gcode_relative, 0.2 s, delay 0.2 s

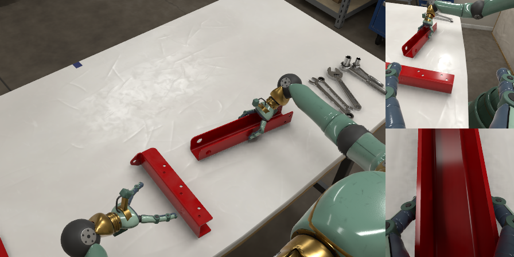R 497 -232 26, 15 70 -69, 98 -19 2, 48, tips 0 -28 97, 0 31 97. L 346 200 236, 4 -97 -25, -100 -5 3, 83, tips 0 50 96, 0 -49 97. Camera -101 535 1043, 50 -47 -73, -64 -76 5

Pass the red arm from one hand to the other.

T1 G91 G1 X-0.3 Y-0.3 Z1.1 A0.7 B-0.1 C0.0 S27.6
T1 M100 (thumb) 0.0 3.2 -3.3
T1 M100 (index) 0.0 -2.3 -3.1
T2 G91 G1 X2.0 Y-4.1 Z-0.8 A0.7 B0.0 C0.0 S83.2
